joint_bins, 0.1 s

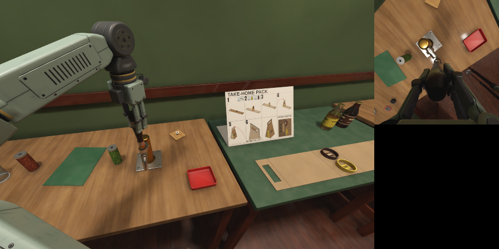R joints -66 117 68 99 58 105 -3, 655 61 1078, 0 0 -100, -64 -77 0, 33. Torso joints 618. Base. Camera 241 -19 1363, 78 -18 -60, -22 -98 0

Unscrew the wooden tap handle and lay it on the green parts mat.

129 128 129 127 127 129 90 0 128 128 128 128
